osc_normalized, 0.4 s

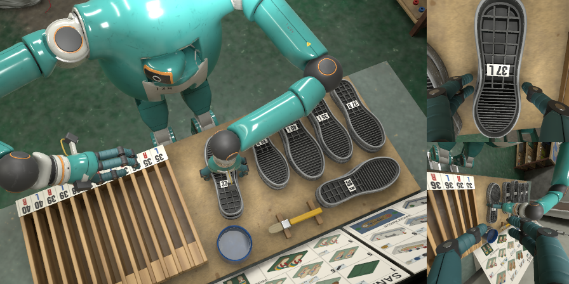R 397 -204 307, 1 71 -70, -1 70 71, 36, tips 0 -27 146, 12 26 147, -12 26 147. L 426 27 51, -1 0 -100, -19 -98 0, 84, tips 0 51 146, 12 -50 147, -12 -50 147. Base. Camera 727 -110 1118, -35 13 -93, 38 92 -2

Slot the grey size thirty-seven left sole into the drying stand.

[0.002, 0.006, 0.000, 0.000, 0.000, 0.000, 0.43, 0.000, 0.000, 0.000, 0.000, 0.000, 0.000, 0.000, 0.000, 0.000, 0.000, 0.000, -0.005, 0.000, 0.000, 0.000, 0.06, 0.000, -0.083, 0.000, 0.000, 0.077, 0.001, 0.000, 0.078, 0.001, 0.000, 0.000, 0.000]
